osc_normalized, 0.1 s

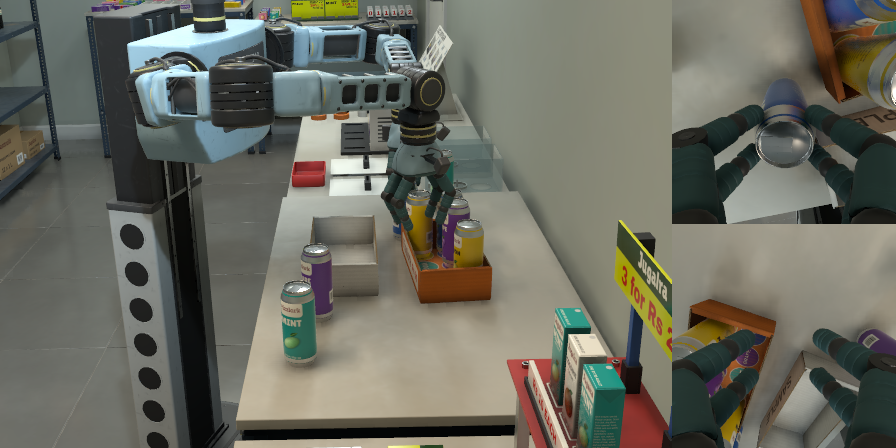R 508 -154 182, 1 0 -100, -73 -69 -1, 44, tips 18 -30 130, 19 30 131, -19 30 131, -19 -30 131. L 393 173 126, 0 0 -100, 2 -100 0, 31, tips 19 23 130, 19 -23 131, -19 -26 131, -19 27 131. Base. Camera 849 -1466 699, -33 87 -36, 94 34 -3

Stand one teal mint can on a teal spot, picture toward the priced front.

[-0.092, -0.148, -0.002, 0.002, 0.003, 0.108, 0.21, 0.000, 0.000, 0.000, 0.000, 0.000, 0.000, 0.000, 0.000, 0.000, 0.000, 0.000, 0.000, 0.000, 0.000, 0.101, 0.000, 0.003, 0.028, 0.72, 0.000, 0.000, 0.000, 0.000, 0.012, -0.002, 0.000, 0.000, 0.000, 0.000, 0.000, 0.000, 0.000, 0.000, 0.000]
